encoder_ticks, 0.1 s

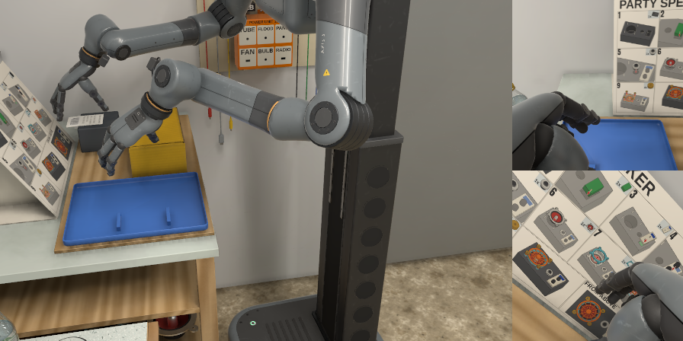R joints 9 35 -25 99 15 -68 35, 564 -287 956, -11 -7 -99, 99 -8 -11, 96, tips 17 -13 122, 29 106 123, 6 107 124, -18 107 121. L joints 5 35 -52 118 0 -62 94, 453 28 976, 0 -52 -85, -94 -29 18, 96, tips 17 13 122, 29 -105 124, 6 -107 125, -18 -107 121. Torso joints 848. Base. Camera 450 1131 1490, -22 -85 -47, -97 25 -1
2153,2448,1764,3173,2216,1275,2444,96,17,-13,122,29,106,123,6,107,124,-18,107,121,2103,2442,1454,3395,2049,1341,3120,96,17,13,122,29,-105,124,6,-107,125,-18,-107,121,848,0,0,2048

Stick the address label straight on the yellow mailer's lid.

2172,2432,1875,3065,2306,1285,2290,96,17,-13,121,29,106,124,6,107,124,-18,107,121,2101,2443,1454,3394,2049,1343,3120,96,17,14,122,29,-106,124,6,-106,125,-18,-107,121,849,0,0,2048
